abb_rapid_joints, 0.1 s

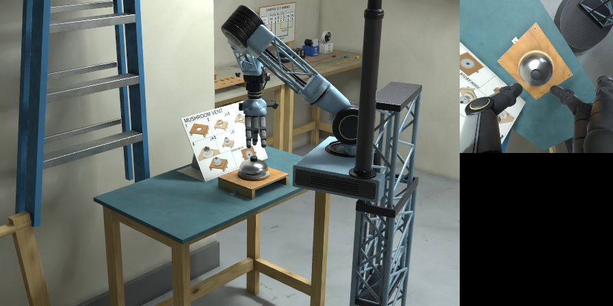R joints -27 47 -68 122 58 54 163, 547 -234 1085, 0 -1 -100, -51 86 -1, 54, tips 0 -40 176, 30 116 164, 0 38 178, -30 113 166. Torso joints 648. Camera -635 2193 1989, 44 -83 -34, -88 -47 0
MoveAbsJ [-26.6,47.4,-68.3,121.7,57.9,53.7,163.1], vmax, fine, tool0;
g_MoveTo 54.2;
Set_thumb [0.0,-39.8,175.5];
Set_index [30.3,116.3,164.1];
Set_middle [0.0,37.7,177.9];
Set_ring [-30.3,113.5,165.7];
Set_torso [647.8];

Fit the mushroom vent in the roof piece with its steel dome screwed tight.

MoveAbsJ [-28.2,46.0,-70.9,120.8,54.9,55.8,165.3], vmax, fine, tool0;
g_MoveTo 64.1;
Set_thumb [0.0,-44.8,175.5];
Set_index [30.3,124.3,157.1];
Set_middle [0.0,42.7,177.6];
Set_ring [-30.3,123.5,157.7];
